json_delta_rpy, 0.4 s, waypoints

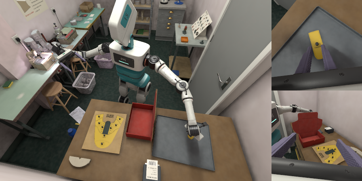R 392 -278 428, 14 96 -23, 98 -16 -10, 128. L 319 738 76, -41 21 -89, 46 89 0, 28. Base. Camera 843 507 1078, -54 -31 -79, -48 88 -2

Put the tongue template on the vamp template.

{"right": {"position": {"x": 0.0, "y": -0.1, "z": -0.1}}, "left": {"position": {"x": -25.9, "y": 14.0, "z": -49.3}, "rotation": {"roll": -0.1, "pitch": -0.6, "yaw": 3.3}}}
